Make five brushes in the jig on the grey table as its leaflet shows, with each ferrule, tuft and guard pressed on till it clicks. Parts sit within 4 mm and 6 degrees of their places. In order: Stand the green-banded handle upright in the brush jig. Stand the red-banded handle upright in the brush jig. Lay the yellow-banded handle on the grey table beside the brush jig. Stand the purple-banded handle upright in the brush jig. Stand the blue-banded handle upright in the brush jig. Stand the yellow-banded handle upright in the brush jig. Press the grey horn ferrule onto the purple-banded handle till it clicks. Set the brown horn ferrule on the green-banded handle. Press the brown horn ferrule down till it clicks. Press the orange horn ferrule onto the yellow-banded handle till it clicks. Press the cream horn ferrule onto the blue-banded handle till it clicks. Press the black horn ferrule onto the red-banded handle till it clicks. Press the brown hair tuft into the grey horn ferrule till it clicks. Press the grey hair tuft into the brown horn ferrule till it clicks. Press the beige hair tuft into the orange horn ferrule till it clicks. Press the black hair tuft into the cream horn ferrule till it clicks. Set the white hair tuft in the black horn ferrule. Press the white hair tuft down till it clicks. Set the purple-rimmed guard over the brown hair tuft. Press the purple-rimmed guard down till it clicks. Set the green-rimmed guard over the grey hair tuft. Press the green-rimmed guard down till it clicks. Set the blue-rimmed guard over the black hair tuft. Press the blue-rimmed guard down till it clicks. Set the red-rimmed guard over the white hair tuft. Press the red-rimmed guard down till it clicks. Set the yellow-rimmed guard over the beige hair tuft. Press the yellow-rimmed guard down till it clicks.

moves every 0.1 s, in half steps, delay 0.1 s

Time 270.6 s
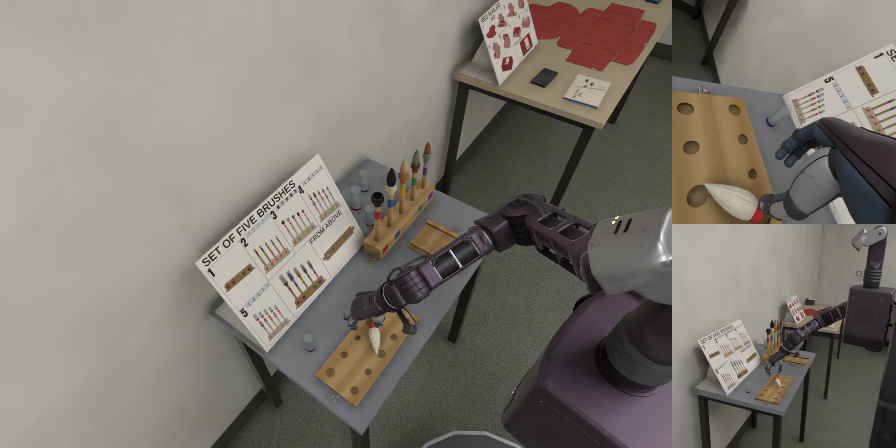C551 R504745370500600509400500502037t513514605i520563606m505564606r492534555l482533550e587682393

R516514492508492499500t500500499i500499500m500499500r499500500l500499500
R512514494508492499500t500505499i500497499m500497499r500500499l500500499
R509512494507494500500t500500501i500501500m500501500r500500501l500500501
R508510496504496501500t500500501
R505510496504496501500
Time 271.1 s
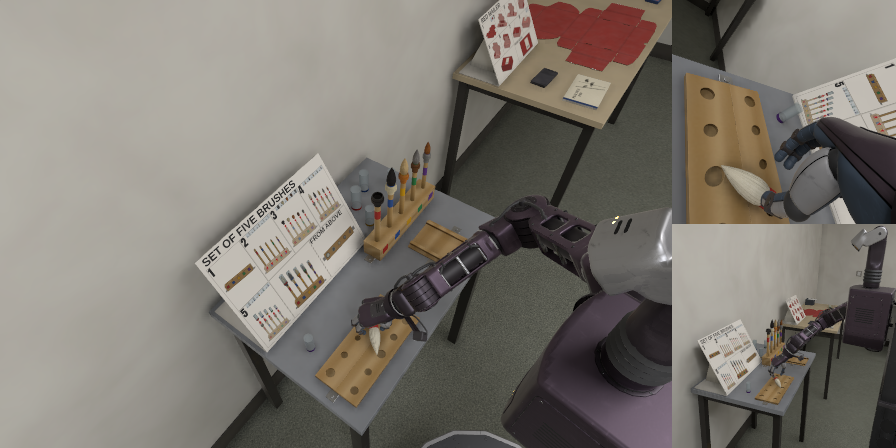C551 R508748369499599516400500496032t513517604i520561605m505562605r492534555l482533550e589683392

R502508497503496500500
R501508498503496500500
R500504500503498500500
hold
hold
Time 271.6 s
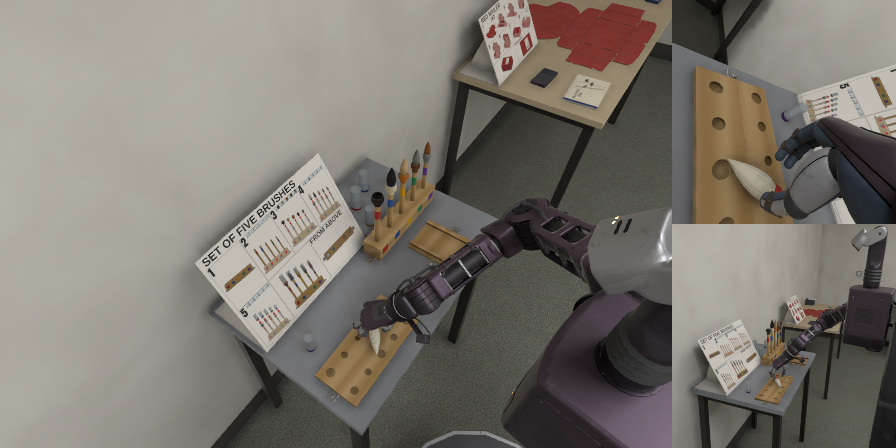C551 R508750370498598518400500493034t512516605i520562605m505563605r492534556l482533551e589684392

R500518500498500499500
R499536502497498500500
R498540503
R500532503
R499518502
